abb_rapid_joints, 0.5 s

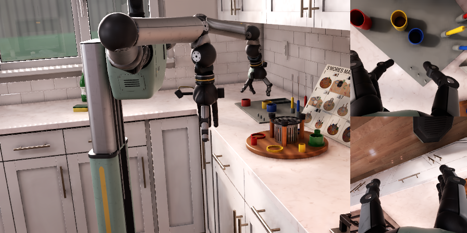R joints 157 74 -146 140 -85 17 59, 338 -357 193, 0 0 -100, 0 100 0, 126, tips 0 -75 145, 23 74 147, 0 74 147, -23 74 147. L joints 113 64 -122 96 -78 -8 -94, 538 501 123, 14 25 -96, 82 -57 -3, 65, tips 0 42 145, 23 -103 129, 0 -40 147, -23 -98 133. Torso joints 823. Base. Camera 455 -1612 573, -16 95 -26, 99 15 -7
T_ROB_R: MoveAbsJ [156.6,74.0,-146.1,140.1,-84.7,16.7,58.7], vmax, fine, tool0;
T_ROB_R: g_MoveTo 126.1;
T_ROB_R: Set_thumb [0.0,-75.3,145.1];
T_ROB_R: Set_index [23.0,73.7,146.7];
T_ROB_R: Set_middle [0.0,73.7,146.7];
T_ROB_R: Set_ring [-23.0,73.7,146.7];
T_ROB_L: MoveAbsJ [113.3,63.8,-122.5,96.0,-77.9,-8.0,-94.5], vmax, fine, tool0;
T_ROB_L: g_MoveTo 64.9;
T_ROB_L: Set_thumb [0.0,42.2,144.7];
T_ROB_L: Set_index [23.0,-102.7,129.2];
T_ROB_L: Set_middle [0.0,-40.5,146.6];
T_ROB_L: Set_ring [-23.0,-97.9,133.3];
Set_torso [823.5];
Set_base [0.0,0.0,0.0];

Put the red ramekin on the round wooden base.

T_ROB_R: MoveAbsJ [156.5,73.9,-146.1,140.1,-84.6,16.7,58.8], vmax, fine, tool0;
T_ROB_R: Set_index [23.0,73.6,146.8];
T_ROB_R: Set_middle [0.0,73.6,146.8];
T_ROB_R: Set_ring [-23.0,73.6,146.8];
T_ROB_L: MoveAbsJ [110.3,73.2,-123.1,83.6,-76.7,-9.9,-96.6], vmax, fine, tool0;
T_ROB_L: g_MoveTo 65.4;
T_ROB_L: Set_thumb [0.0,42.9,144.7];
T_ROB_L: Set_index [23.0,-102.1,129.4];
T_ROB_L: Set_middle [0.0,-41.3,146.6];
T_ROB_L: Set_ring [-23.0,-102.8,128.5];
